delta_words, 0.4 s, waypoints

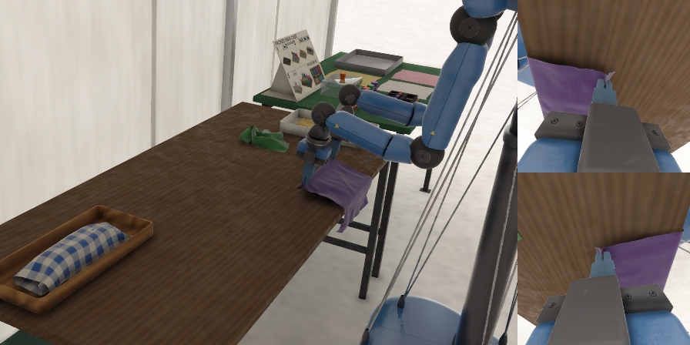R 317 777 2003, -12 99 6, 90 14 -42, 2. L 209 776 1771, -12 99 5, -90 -13 42, 2. Base. Camera 1632, 3 40 92, 100 -7 0

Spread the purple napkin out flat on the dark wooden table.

R left 54 down 5 away 24 tipnear 1 tipright 2 open 3 L left 53 down 6 away 23 tipnear 1 tipright 2 close 2 B500500500
